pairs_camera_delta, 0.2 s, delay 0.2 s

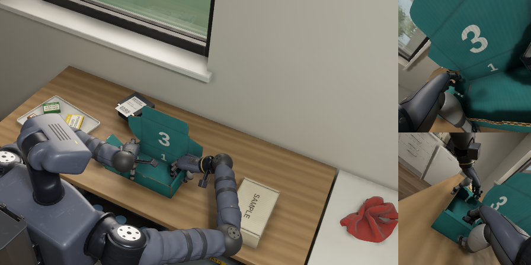R -76 172 1726, -33 57 75, -83 -55 5, 19, tips 15 30 124, 23 65 125, 6 65 125, -10 40 63, -22 39 59. L -249 118 1751, -7 54 84, -4 84 -54, 96, tips 15 17 120, 21 -112 120, 4 -124 117, -12 -110 120, -27 -103 103. Base. Camera 2160, 8 -71 -70

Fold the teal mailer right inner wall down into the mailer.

R: position x=+4 y=+5 z=+4 rotation rx=-0.5 ry=-0.1 rz=+0.0 grip=-19 thumb thumb_x=+1 thumb_y=+13 thumb_z=-4 index index_x=-1 index_y=-5 index_z=-1 middle middle_x=+0 middle_y=-5 middle_z=-2 ring ring_x=+0 ring_y=+2 ring_z=-5 little little_x=+1 little_y=+1 little_z=-5 | L: position x=+0 y=+3 z=+5 rotation rx=-1.6 ry=-0.2 rz=+0.1 thumb thumb_x=+0 thumb_y=+0 thumb_z=+0 index index_x=+0 index_y=+0 index_z=+0 middle middle_x=+0 middle_y=+10 middle_z=+4 ring ring_x=+0 ring_y=+0 ring_z=+0 little little_x=-1 little_y=-3 little_z=-2 | base forward=+0 left=+0 turn_left=+0.0
